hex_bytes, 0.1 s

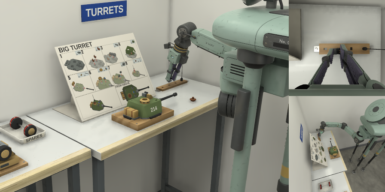R 133 553 1785, -24 93 28, 69 -4 72, 18. Base. Camera 612, 1 34 94, 100 -2 0

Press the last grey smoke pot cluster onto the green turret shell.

7A573375B7948497E7FF8800800800
